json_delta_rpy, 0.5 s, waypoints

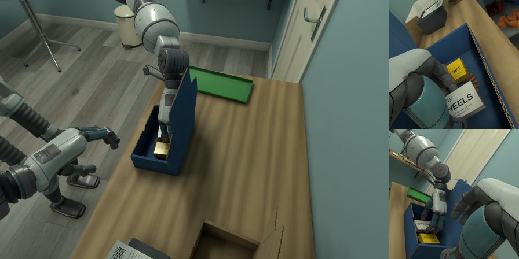R 610 -208 1018, 23 45 -86, 40 76 51, 60, tips 21 18 153, 30 98 154, 6 99 155. L 711 43 835, 5 0 -100, -17 98 -1, 50, tips 22 -21 153, 30 -91 155, 6 -92 154. Base. Camera 915 -472 1529, -14 61 -78, 97 22 0

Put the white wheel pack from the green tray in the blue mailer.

{"right": {"position": {"x": 17.5, "y": 5.7, "z": 5.0}, "rotation": {"roll": -1.8, "pitch": -3.6, "yaw": 7.2}, "grip": 0.51, "thumb": {"thumb_x": 0.1, "thumb_y": 0.1, "thumb_z": 0.0}, "index": {"index_x": 0.0, "index_y": 0.6, "index_z": 0.0}, "middle": {"middle_x": 0.0, "middle_y": 0.1, "middle_z": 0.0}}, "left": {"position": {"x": -6.3, "y": -7.7, "z": 49.2}, "grip": 0.47, "thumb": {"thumb_x": -0.1, "thumb_y": 3.4, "thumb_z": 0.1}, "index": {"index_x": 0.3, "index_y": -3.4, "index_z": 0.2}, "middle": {"middle_x": 0.0, "middle_y": -3.1, "middle_z": 0.2}}, "base": {"forward": 0.1, "left": 0.0, "turn_left": 0.0}}
